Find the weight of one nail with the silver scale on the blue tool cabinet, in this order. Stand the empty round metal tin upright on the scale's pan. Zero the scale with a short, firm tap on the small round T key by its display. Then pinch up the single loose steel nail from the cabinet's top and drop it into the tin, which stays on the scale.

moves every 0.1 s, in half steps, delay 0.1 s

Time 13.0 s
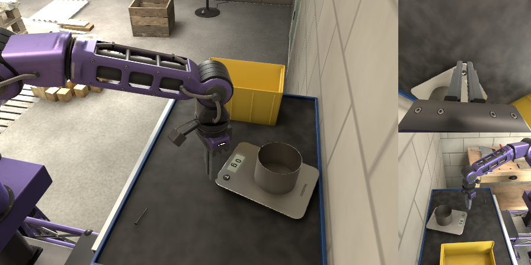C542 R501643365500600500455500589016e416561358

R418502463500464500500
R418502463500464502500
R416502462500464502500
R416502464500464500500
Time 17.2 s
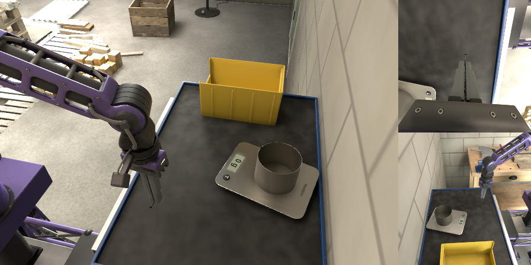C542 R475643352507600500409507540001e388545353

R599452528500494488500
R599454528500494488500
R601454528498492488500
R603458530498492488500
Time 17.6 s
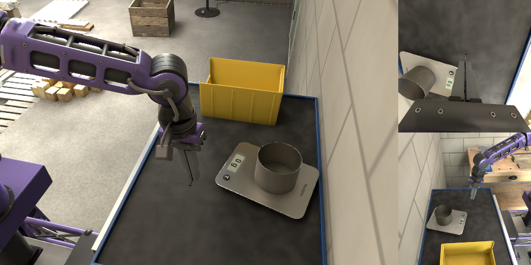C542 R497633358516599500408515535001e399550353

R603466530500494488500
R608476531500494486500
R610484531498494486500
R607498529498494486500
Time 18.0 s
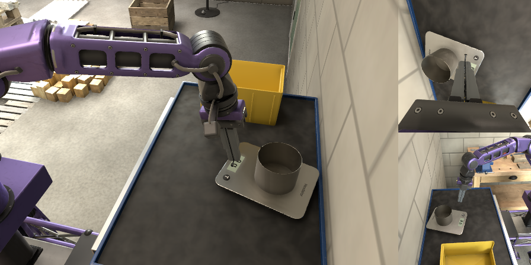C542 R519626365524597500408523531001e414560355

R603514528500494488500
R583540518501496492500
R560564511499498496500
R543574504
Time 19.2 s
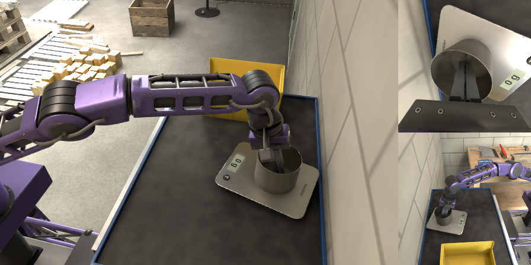C542 R545648370531595501408529527001e438589361

hold
hold
hold
R498498500
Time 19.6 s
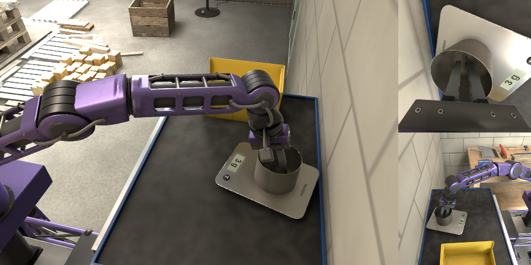C542 R545648370531595501408530527014e438589361

R496486501
R490470499
R482442501
R472418500
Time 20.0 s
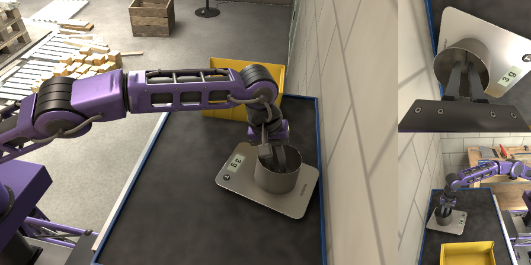C542 R543644370531595501408529527014e437587361

R464406499
R453406499500500500540
R443416498500500500540
R437430499500500502540
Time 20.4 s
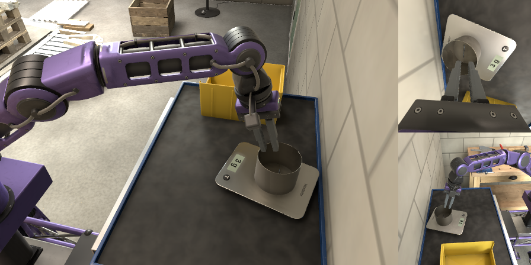C542 R535624370531595501409530527022e430576360

R447450500500500502540
R465470499500500500536
R484488498
hold
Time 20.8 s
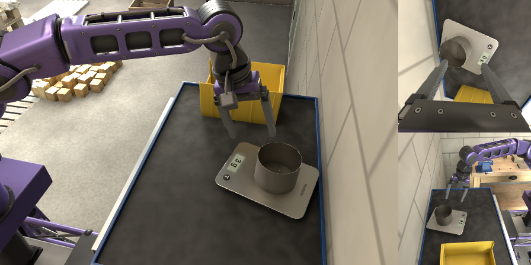C542 R525615370531595501408530527079e419564358

hold
hold
hold
hold
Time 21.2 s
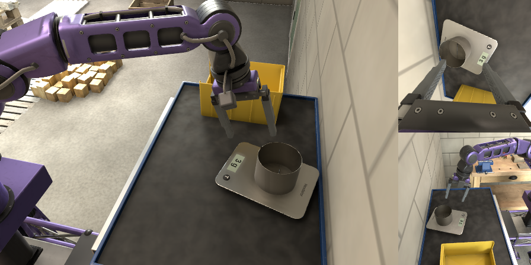C542 R525615370531595501408530527080e418563358

hold
hold
hold
hold
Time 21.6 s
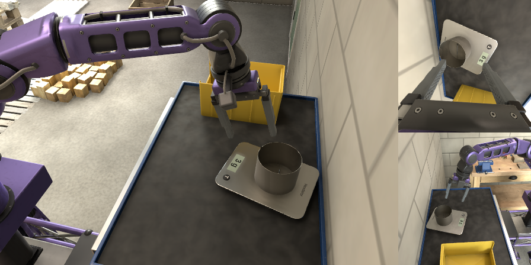C542 R525615370531595501408530527080e418563358

hold
hold
hold
hold
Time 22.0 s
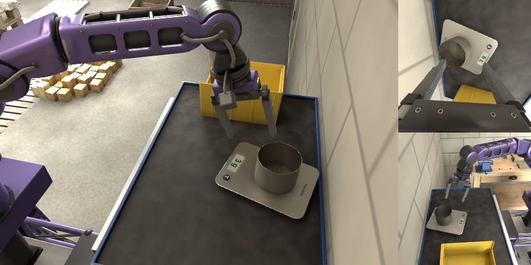C542 R525615370531595501408530527080e418563358

done
